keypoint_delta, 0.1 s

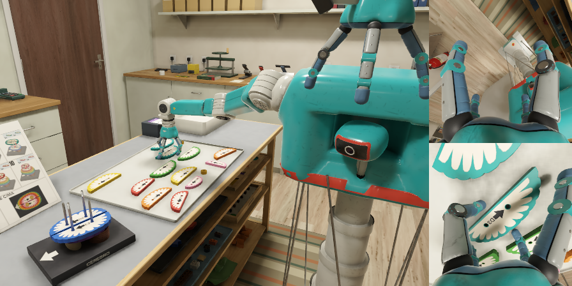R -202 533 1321, 0 100 0, 92 0 -40, 67, tips 0 -40 123, 96 0 108, 0 40 123, -90 0 114. L 209 72 429, 0 100 0, -90 0 44, 126, tips 0 73 123, 73 0 123, 0 -73 123, -73 0 123. Base. Camera 550, 0 35 94, 100 -1 0

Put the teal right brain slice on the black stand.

R500501500505500499495500503t500506500i500500500m500494500r494500494 L500500500 B500500500
